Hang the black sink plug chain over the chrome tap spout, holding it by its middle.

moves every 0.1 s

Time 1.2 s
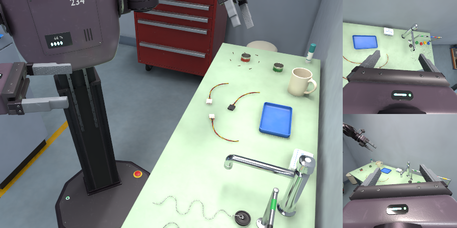C541 R451586370598507521521496402110e319609389 L552598458534573441449461423110e492586550

R499499501 L499499501500500500482
L499503498500501500500
L499508492501502499465
L498516485501504498500
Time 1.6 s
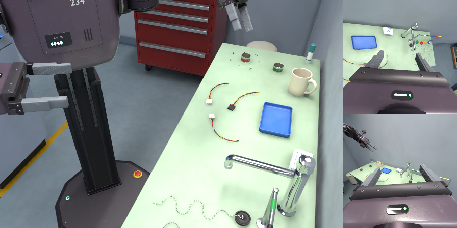C541 R451586370598507521521496402110e319609389 L552599456533573441448462424090e493586550

L497523478502506498467e516507495
L497529473502508498500e534528484
L497531470503509497500e539537478
L496533467504511496482
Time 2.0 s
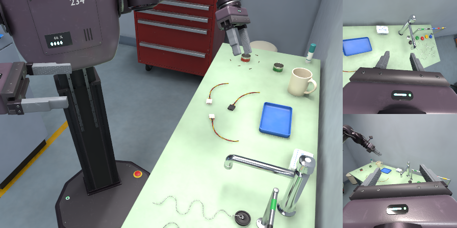C541 R451586370598507521521496402110e319608389 L551614442528575440436468430051e505596544

L493535466505513495500e521488493
L490537465505514495478
L489537464505515495500
L488537463505515495500
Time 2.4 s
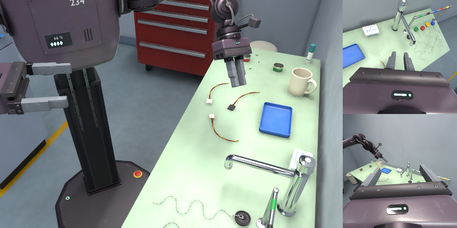C541 R451586370598507521521496402110e319609389 L548628428521578441422477442022e517590539

L486536463505516495500
L483535463505516494500
L480534464504515494500
L476532465504515495500
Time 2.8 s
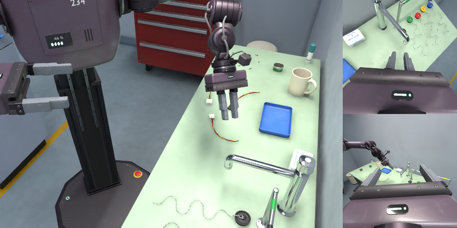C541 R451586370598507521521496402110e319609389 L540646409513581443408489464022e534583525

L471529465505515496500
L467527466507514496500
L465527469510513497500
L465529471512512498500e521491420
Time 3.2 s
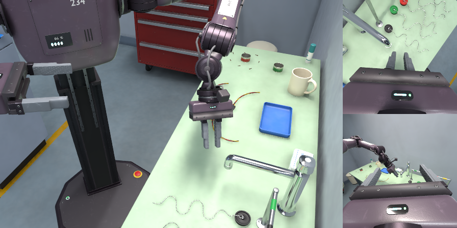C541 R451586370598507521521496402110e319609389 L526660394506588453401497483022e548579498

L468531471513509499500
L474534472513506499500
L478540475512503500500
L484541478510501501500
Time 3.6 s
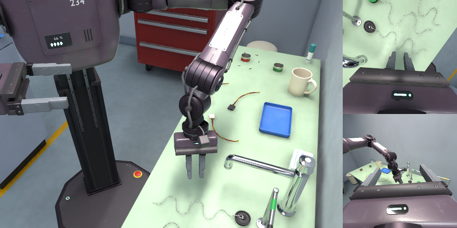C541 R451586370598507521521496402110e319608389 L516676381503595470400500491022e550578463

L491537483508500501500
L496530488505500500500
L499521493503500500500
L500513496e494505487
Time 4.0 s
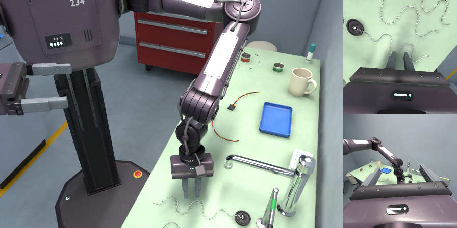C541 R451586370598507521521496402110e319608389 L514689376503597478400500490022e545584448

Le497500493
L500500500
hold
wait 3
L500499502
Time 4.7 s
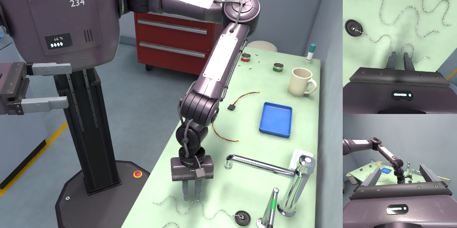C541 R451586370598507521521496402110e319609389 L514690375503597477400500491022e545584447

hold
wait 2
L500500500
L500503500500500501500
L499504499
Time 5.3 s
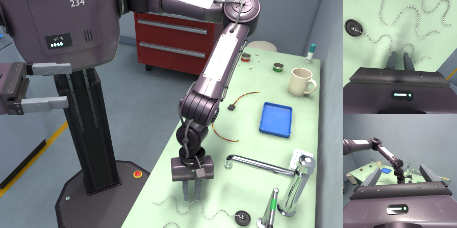C541 R451586370598507521521496402110e319609389 L514690375502597478400500491022e545584447

L499504499
L499504499
L500504499
L500504499
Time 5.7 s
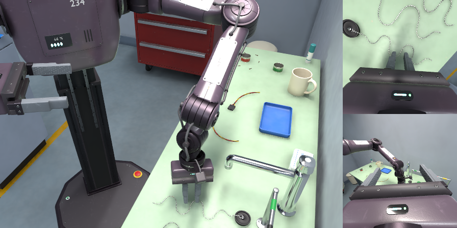C541 R451586370598507521521496402110e319609389 L514692374502597478400500491022e544585446

L499505499
L500505499
L500504499
L499503499
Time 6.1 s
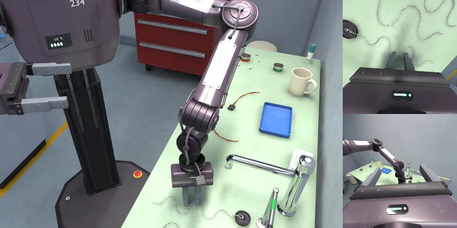C541 R451586370598507521521496402110e319609389 L514695374502597478400500491022e544587445

L499504499
L500505500
L500505500
L500504501
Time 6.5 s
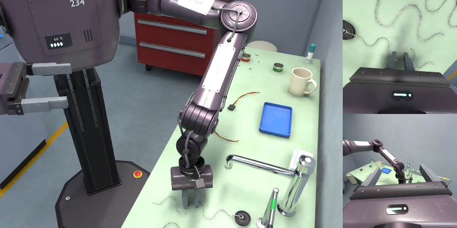C541 R451586370598507521521496402110e319609389 L514697373502597478400500491022e543588444

L500503501
L500499501
hold
hold
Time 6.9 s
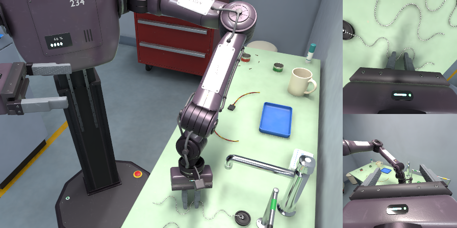C541 R451586370598507521521496402110e319609389 L514697373502597478400500491022e543588444

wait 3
L500500501
L500501501
hold
hold
L500501501500500500478
hold
hold
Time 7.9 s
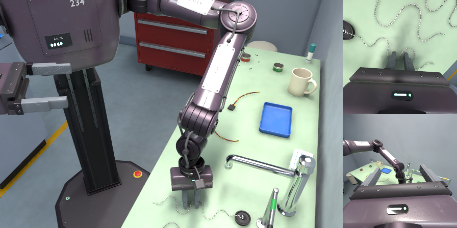C541 R451586370598507521521496402110e319609389 L514697373502597477400500490022e543588444

hold
hold
hold
L497498501
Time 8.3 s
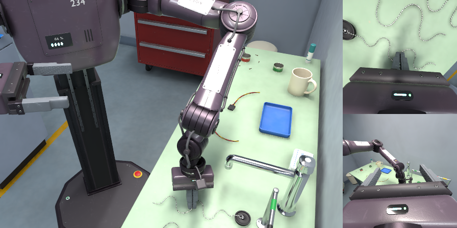C541 R451586370598507521521496402110e319609389 L515697373502597477400500490002e543588444

L497491501
L499482501499500499500
L500474501496500499500
L500467501493500499500
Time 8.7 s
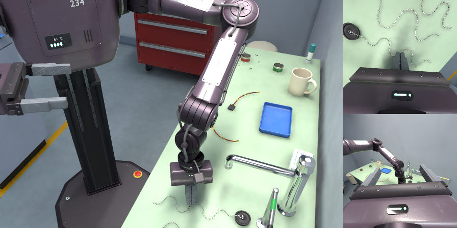C541 R451586370598507521521496402110e319609389 L514690373503597475400500491002e545585447

L500461501490500499500
L500457501488500499500
L500456501487500499500
L499461501488501499500
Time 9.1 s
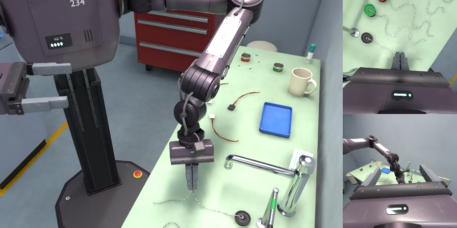C541 R451586370598507521521496402110e319609389 L514674373504592461400501490002e549580460

L499468501491501500500e504490521
L500475500494500500500
L500483500497500500500
L499490500
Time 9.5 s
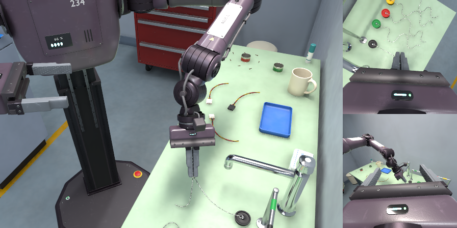C541 R451586370598507521521496402110e319609389 L514660373505586449400500491002e551576467

L499496501
hold
hold
hold
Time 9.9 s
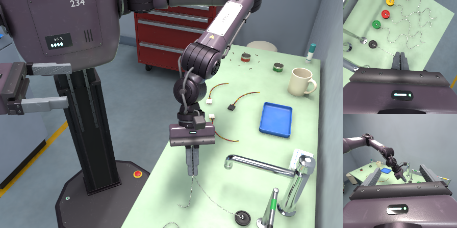C541 R451586370598507521521496402110e319609389 L514659373505586449400500491002e551576468

hold
hold
L506495499499499500500
L513490498498498500500
L520484496499498500500
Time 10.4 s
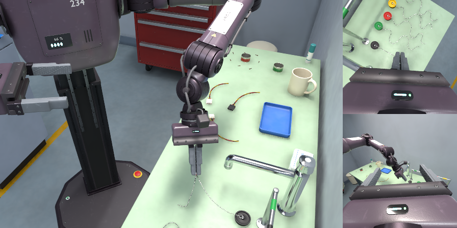C541 R451586370598507521521496402110e319609389 L517658372505585448401500490002e551576470

L525480493499498500500
L532475490499497499500
L537471489499496499500
L539469489500496500500
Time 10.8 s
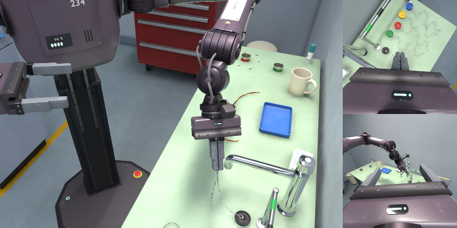C541 R451586370598507521521496402110e319609389 L530647368508585448401500485002e551573473

L540469490500496500500
L538470497499495500500
L534473506499495499500
L527478518499496499500
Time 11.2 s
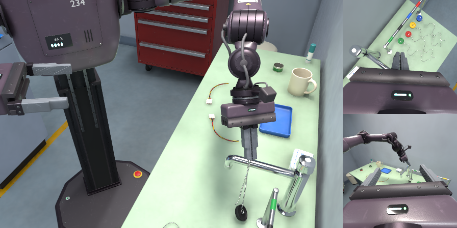C541 R451586370598507521521496402110e319609389 L547634367512584448402500479002e551571477

L522483528499496499500
L518488534499496500500
L515491537499496500500
L514493538500496500500
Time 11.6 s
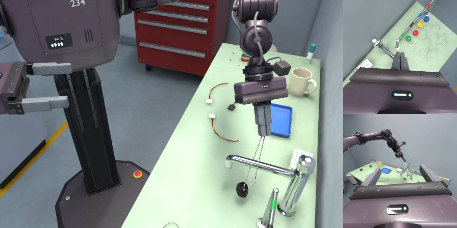C541 R451586370598507521521496402110e319609389 L556629381515583447404500473002e550574492

L514495539500497500500
L515495539500497500500
L515495539500497500500
L514496538500497500500
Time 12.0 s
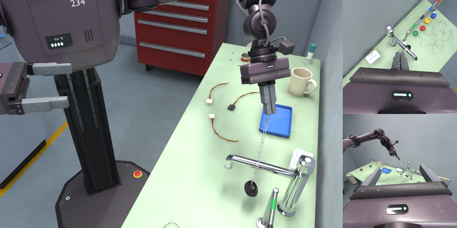C541 R451586370598507521521496402110e319609389 L563627398518583447405500468002e545579507

L513497535500497500500
L511500529e488513520
L508504523500499500500
L506509517
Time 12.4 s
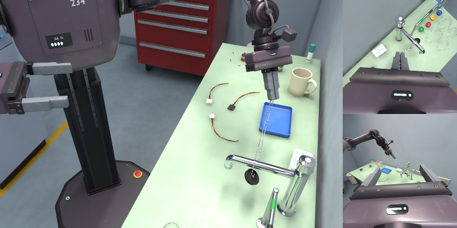C541 R451586370598507521521496402110e319609389 L568627411519583448406500465002e539585518

L504513514
L501512505
L497509495
L492504482
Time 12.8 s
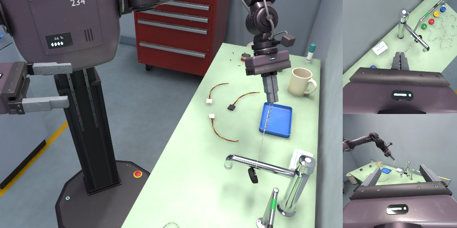C541 R451586370598507521521496402110e319609389 L569632413519583448406500465002e537585520

L487499472
L484497466
L483497463
L483497462
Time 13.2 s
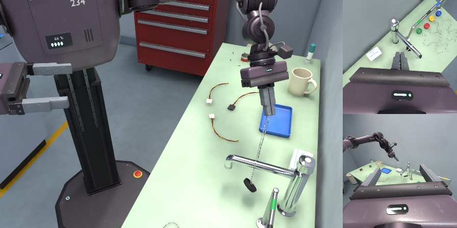C541 R451586370598507521521496402110e319609389 L563632398519583448406500465002e544580508

L483496463
L483496463
L484497464
L486501468
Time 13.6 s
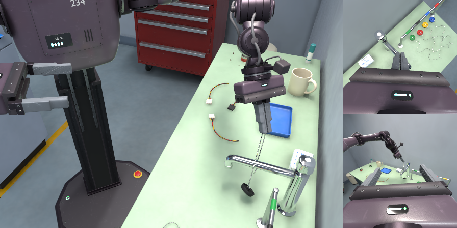C541 R451586370598507521521496402110e319609389 L557631381519583448406500465002e550574491

L488507475e503490472
L493516487
L498523498
L502531508
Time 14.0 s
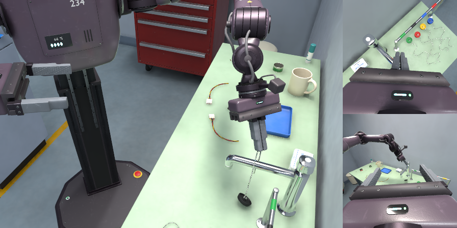C541 R451586370598507521521496402110e319609389 L554638374519583448406500465002e551572484

L504533513
L505529514
L504523512
L503516510
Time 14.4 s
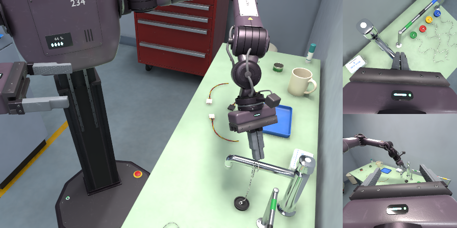C541 R451586370598507521521496402110e319609389 L556651379519583448406500465002e550576488

L501511508
L500506505
hold
hold
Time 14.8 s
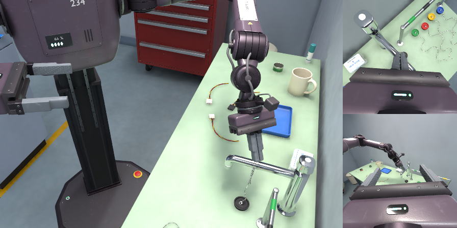C541 R451586370598507521521496402110e319609389 L557655381519583448406500465002e550577490

hold
hold
hold
L498499500
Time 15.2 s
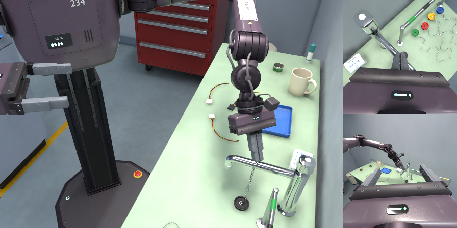C541 R451586370598507521521496402110e319609389 L557655381519583448406500465002e550577490

hold
hold
hold
hold
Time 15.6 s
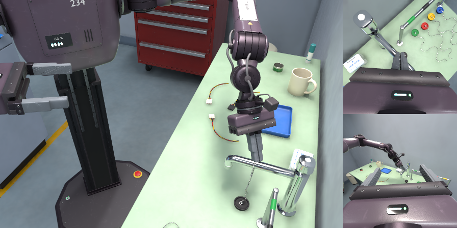C541 R451586370598507521521496402110e319609389 L556655381519583448406500465002e550577490

hold
hold
hold
hold
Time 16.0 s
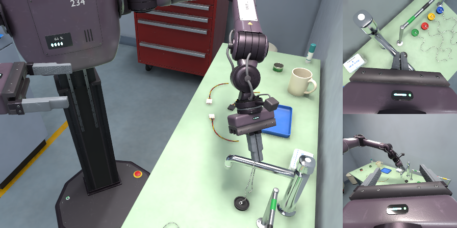C541 R451586370598507521521496402110e319609389 L556655381519583448406500465002e550577490

hold
hold
hold
hold
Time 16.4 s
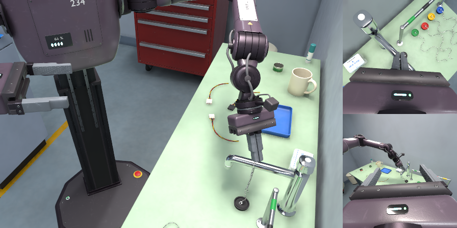C541 R451586370598507521521496402110e319609389 L556655381519583448406500465002e550577490

L499499501500500500528
hold
hold
hold
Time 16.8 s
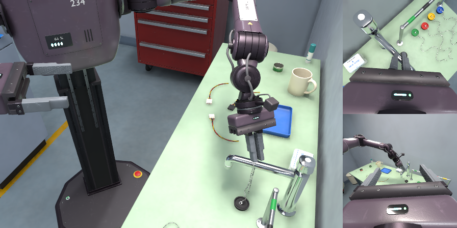C541 R451586370598507521521496402110e319609389 L556655381519583448406500465016e550577490

hold
hold
hold
L498495503
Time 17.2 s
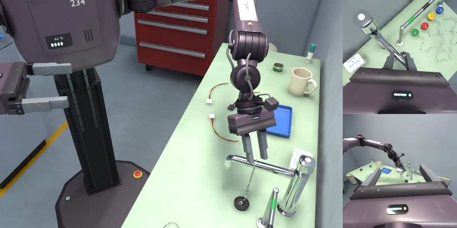C541 R451586370598507521521496402110e319609389 L556655381519583448406500465030e550577490

L497490507499500499508
L496483511
L495477515500500500516
L493471518
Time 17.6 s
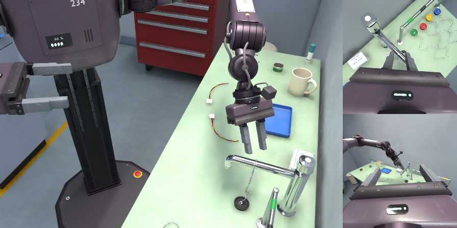C541 R451586370598507521521496402110e319609389 L555648385520583447406500465039e549577496

L492468520500500500515
L492470519
L493475517501500500506
L495481513
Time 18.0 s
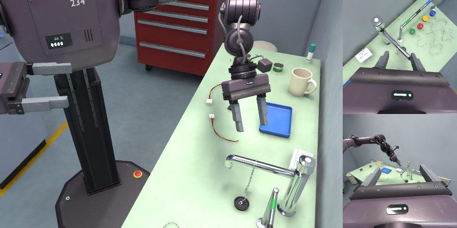C541 R451586370598507521521496402110e319609389 L552635394520583447406500465060e546578504

L497487508
L498493504
hold
L499499501
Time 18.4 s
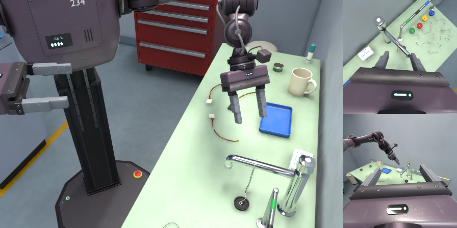C541 R451586370598507521521496402110e319609389 L551632396520583448406500465060e546578505

hold
hold
hold
hold
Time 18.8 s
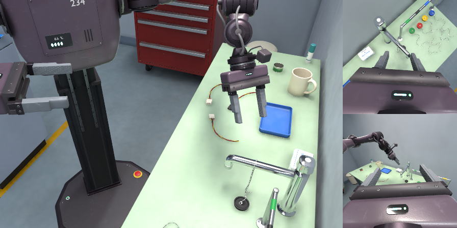C541 R451586370598507521521496402110e319609389 L551632396520583448406500465060e546578505

hold
hold
hold
hold
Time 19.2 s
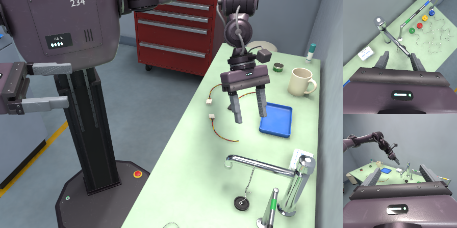C541 R451586370598507521521496402110e319609389 L551632396520583448406500465060e546578505

done
